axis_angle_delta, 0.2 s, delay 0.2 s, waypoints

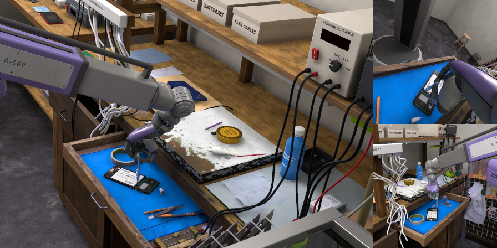R 452 341 89, 8 -11 -99, -99 14 -10, 0, tips 18 39 103, 19 55 103, 7 32 70, -8 29 64, -17 31 57. Camera 773 -900 934, -14 87 -48, 97 21 10

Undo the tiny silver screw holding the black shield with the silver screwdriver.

position: 0.0 0.0 -0.2; rotation: -0.01 0.00 1.00 11.2; thumb: 0.2 1.8 -1.3; index: 0.3 -1.4 -1.0; middle: 0.0 0.0 0.0; ring: -0.1 0.1 -0.1; little: 0.1 0.0 0.1
